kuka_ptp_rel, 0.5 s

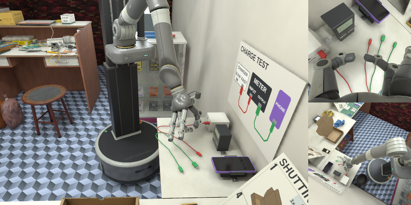R joints -7 46 -4 109 143 17 -76, 731 76 71, 60 15 -79, 34 -94 8, 22, tips 0 -23 157, 30 125 157, 0 22 160, -30 124 157. Torso joints 803. Base. Camera 1293 -398 644, -77 37 -52, 44 90 0

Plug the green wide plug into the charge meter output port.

PTP_REL {A1 -16.27, A2 6.87, A3 -18.45, A4 -6.02, A5 10.90, A6 -6.07, A7 20.82}
GRIP(21.7)
